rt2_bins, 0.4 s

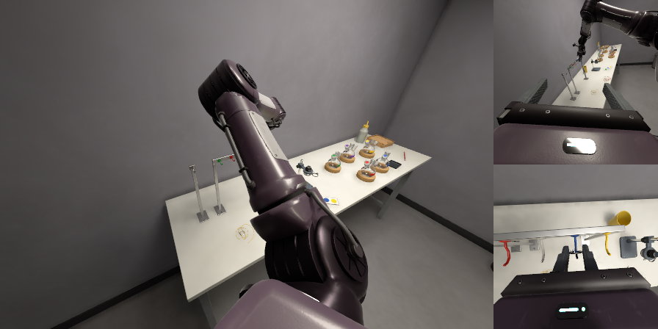R 387 -733 321, 29 -32 -90, -55 -83 12, 25. L 445 44 538, -5 -99 -13, -93 9 -36, 110. Camera 97 -80 747, 38 -73 -56, -89 -47 0

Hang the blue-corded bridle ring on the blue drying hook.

0 132 126 122 128 128 128 211 128 128 128 128 128 128 0
